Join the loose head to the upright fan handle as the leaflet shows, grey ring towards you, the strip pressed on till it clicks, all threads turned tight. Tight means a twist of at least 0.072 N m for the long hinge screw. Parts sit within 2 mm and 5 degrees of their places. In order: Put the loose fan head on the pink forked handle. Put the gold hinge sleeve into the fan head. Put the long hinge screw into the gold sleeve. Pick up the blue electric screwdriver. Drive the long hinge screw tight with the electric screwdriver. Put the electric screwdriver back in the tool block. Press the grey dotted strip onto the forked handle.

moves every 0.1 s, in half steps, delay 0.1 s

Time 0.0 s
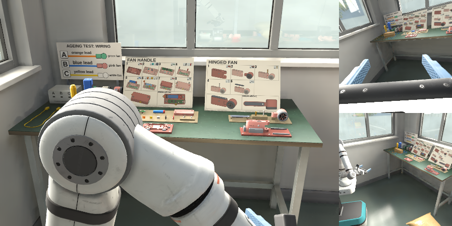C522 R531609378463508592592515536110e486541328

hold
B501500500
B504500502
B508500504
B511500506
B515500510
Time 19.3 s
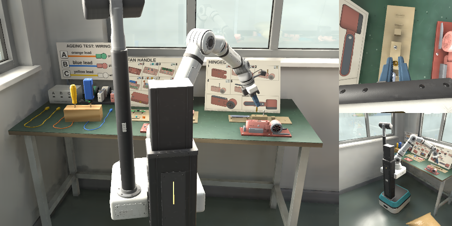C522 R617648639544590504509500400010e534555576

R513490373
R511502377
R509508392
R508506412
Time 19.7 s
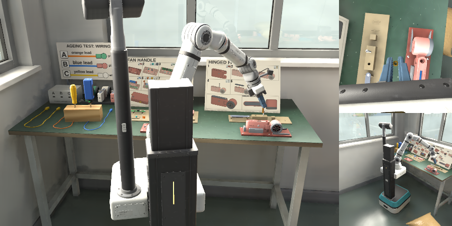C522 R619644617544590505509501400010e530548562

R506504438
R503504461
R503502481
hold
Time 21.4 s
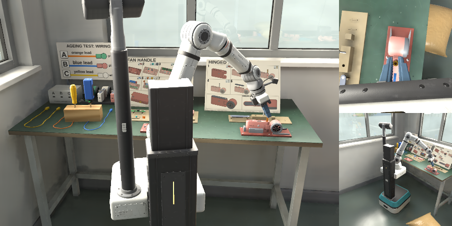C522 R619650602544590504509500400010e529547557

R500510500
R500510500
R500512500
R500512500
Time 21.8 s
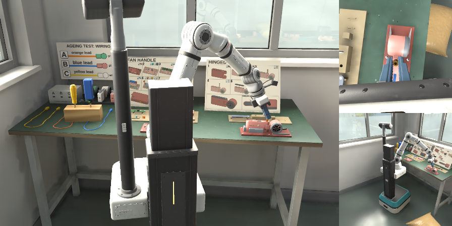C522 R619652602544590504509500400010e530547557

R500510500
R500508500500500500509
R500506500
hold
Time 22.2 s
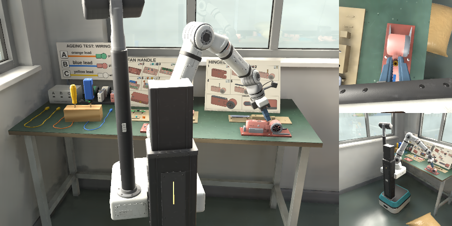C522 R619654602544590504509500400010e531548558

hold
hold
hold
R501476503
R503458515500500500506
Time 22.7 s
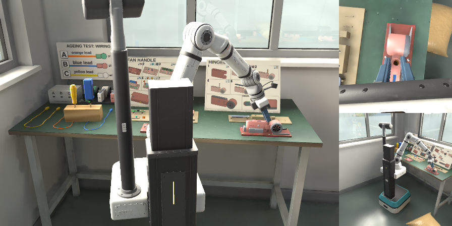C522 R619654602544590504509500400019e531548558

R509460557501500498500
R516484599
R520506628
R521514631
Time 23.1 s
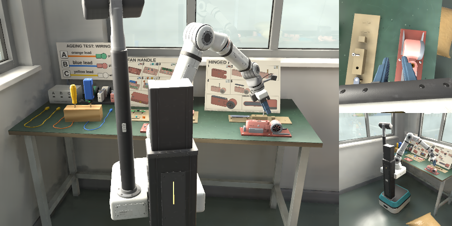C522 R622648616544589504509500400025e532549562

R518514616499500497500
R515512596
R510508566501500498500
R507506542
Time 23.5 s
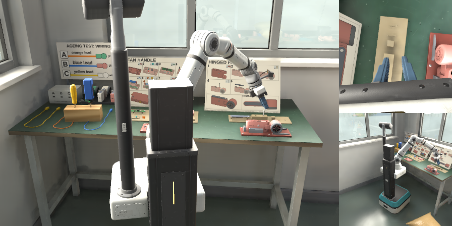C522 R625651638545589503509499400025e539558576

R505502521
hold
hold
hold
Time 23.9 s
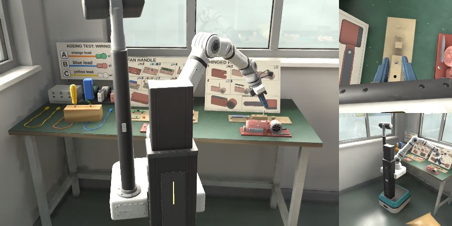C522 R626651642545589504509500400025e541560580

R500518500500500500496
R500534500
R500540500
R500530500
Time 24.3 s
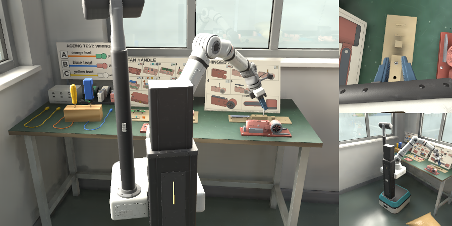C522 R626656642545589504509500400021e541561580

R498516499
hold
hold
R500498500500500500486
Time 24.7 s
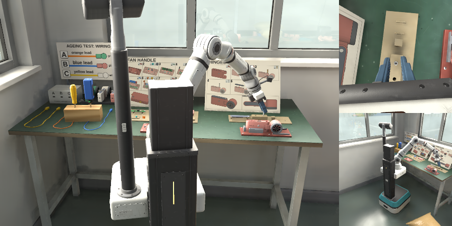C522 R626659641545589504509500400021e542562581

hold
hold
hold
hold
hold
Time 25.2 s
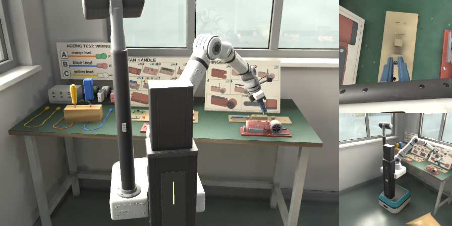C522 R626659641545589504509500400008e542562581

hold
R500500500500500500497
hold
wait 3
R500480500
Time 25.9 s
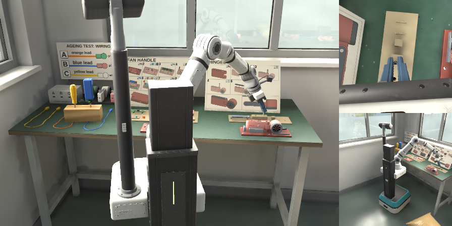C522 R626659642545589504509500400008e542562581

R501456498
R499424488
R495412470
R491428432
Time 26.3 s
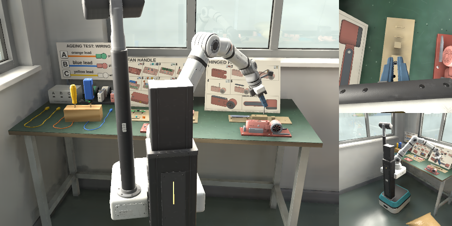C522 R626649640545589504509500400008e540560579

R485460395
R482488375
R479500376
R483506391
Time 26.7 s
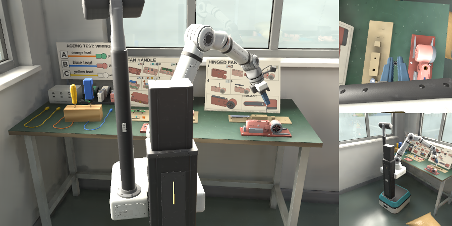C522 R623641620545589504509500400008e533550566

R486506411
R490506438
R492504460
R497502480
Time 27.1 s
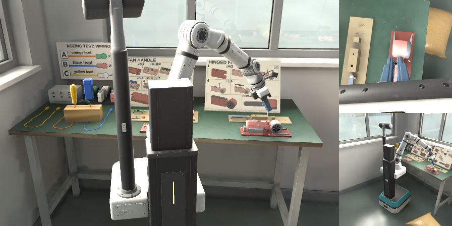C522 R620642603545589504509500400008e527546556

hold
hold
R500500500
R498504499
R498508499
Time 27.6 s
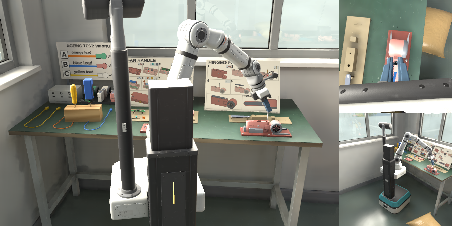C522 R620643602545589504509500400008e526545555

R501512498
R501512498
R498512499
R498510499
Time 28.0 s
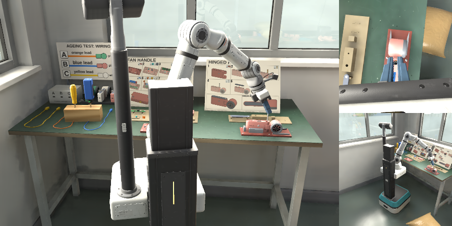C522 R619645602545589504509500400008e527545555

R500512500
R500512500
R500512500
R500500500
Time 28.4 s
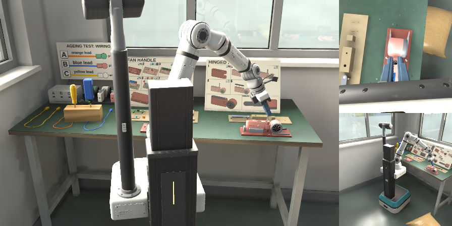C522 R619647602545589504509500400008e527546556

hold
hold
hold
hold
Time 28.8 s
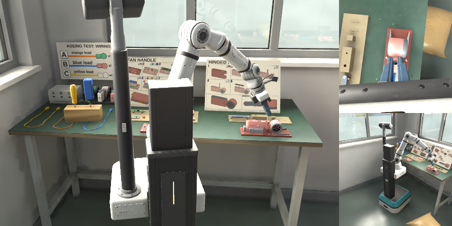C522 R619647602545589504509500400008e527546556

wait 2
R499498502
hold
R499500502
R500504500
R500508500
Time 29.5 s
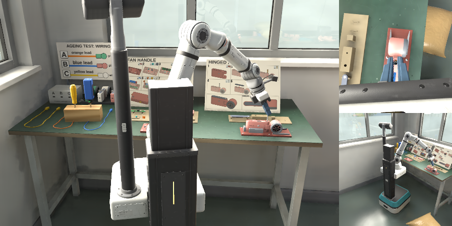C522 R619647602545589504509500400008e527546556

R500510500
R500512500
R500512500
R500512500
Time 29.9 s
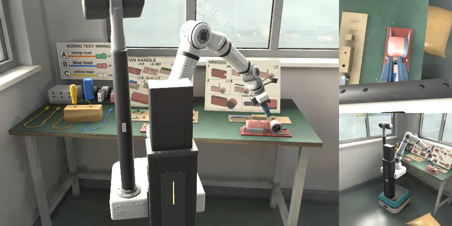C522 R619649602545589504509500400008e528546556

R500512500
R500512500
R500512500
R500512500
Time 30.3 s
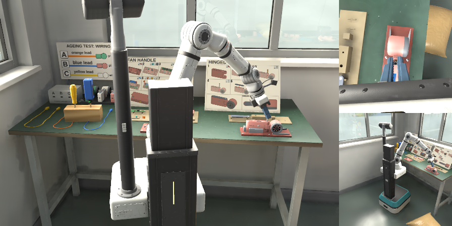C522 R619651602545589504509500400008e529547557

R500512500
R500512500
R500512500500500500512
hold
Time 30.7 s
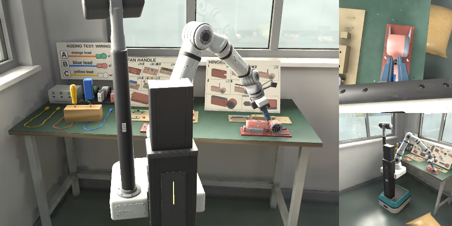C522 R619654602545589504509500400008e530547558

hold
hold
hold
hold
R498478499
